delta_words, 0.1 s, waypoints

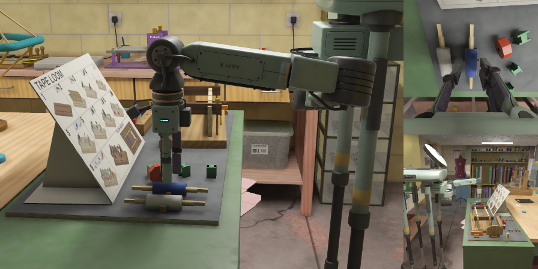R -71 374 960, 0 100 0, 10 0 100, 38. Base. Camera 1306, 0 29 96, 100 0 0

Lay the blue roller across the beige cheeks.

R down 2 tipaway 0 B500500500
